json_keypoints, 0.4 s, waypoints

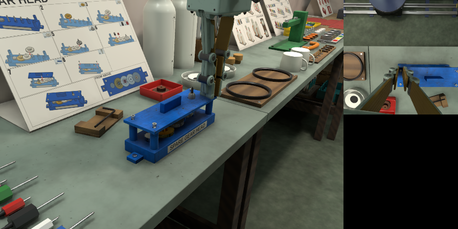R 790 181 92, 0 0 -100, 11 99 0, 14. Base. Camera 464 774 331, 53 -73 -42, -80 -60 4
{"arm": {"points": [789.7, 180.3, 212.0, 787.9, 163.6, 92.0, 791.7, 197.7, 92.1]}, "base": [0.0, 0.0, 0.000]}

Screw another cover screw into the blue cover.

{"arm": {"points": [790.0, 180.4, 211.6, 788.5, 167.6, 91.6, 791.4, 193.7, 91.6]}}
